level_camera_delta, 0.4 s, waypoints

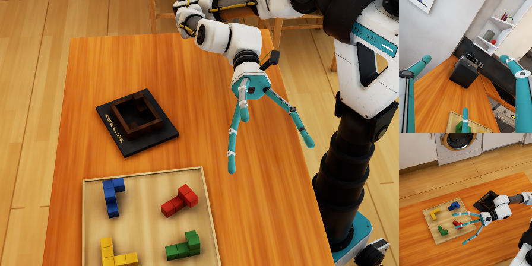R 126 772 657, 8 7 -99, -99 -8 -9, 175, tips 0 -96 200, 83 48 200, -83 48 200. Base. Camera 1050, 0 75 66, 100 0 0

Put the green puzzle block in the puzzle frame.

R500500500500500500500 B498492550
